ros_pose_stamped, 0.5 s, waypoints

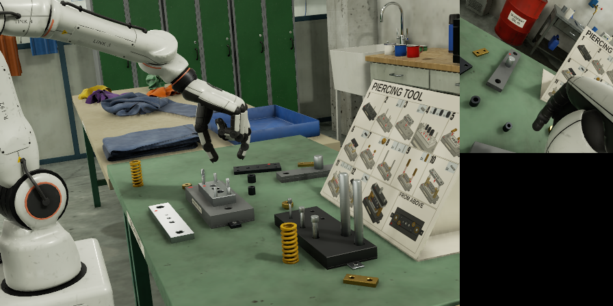R 512 132 121, 2 0 -100, 97 -25 2, 25, tips 21 34 176, 21 99 178, 9 62 99, -14 58 87, -31 56 80. Base. Camera 128 -1206 469, 27 93 -24, 95 -30 -9
pose: {position: {x: 0.5116, y: 0.1317, z: 0.1214}, orientation: {x: 0.790, y: 0.614, z: 0.007, w: 0.005}}
gripper: {position: 0.0254}
thumb: {thumb_x: 0.0211, thumb_y: 0.0337, thumb_z: 0.1762}
index: {index_x: 0.0213, index_y: 0.0989, index_z: 0.1781}
middle: {middle_x: 0.0092, middle_y: 0.0620, middle_z: 0.0989}
ring: {ring_x: -0.0139, ring_y: 0.0578, ring_z: 0.0874}
little: {little_x: -0.0309, little_y: 0.0558, little_z: 0.0800}
base: {forward: 0.0000, left: 0.0000, turn_left: 0.000}

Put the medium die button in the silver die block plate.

pose: {position: {x: 0.5724, y: 0.1491, z: 0.0573}, orientation: {x: 0.846, y: 0.534, z: 0.000, w: 0.002}}
gripper: {position: 0.0253}
thumb: {thumb_x: 0.0207, thumb_y: 0.0338, thumb_z: 0.1762}
index: {index_x: 0.0212, index_y: 0.0989, index_z: 0.1781}
middle: {middle_x: 0.0090, middle_y: 0.0617, middle_z: 0.1047}
ring: {ring_x: -0.0138, ring_y: 0.0577, ring_z: 0.0934}
little: {little_x: -0.0297, little_y: 0.0560, little_z: 0.0844}
base: {forward: -0.0001, left: -0.0001, turn_left: 0.000}
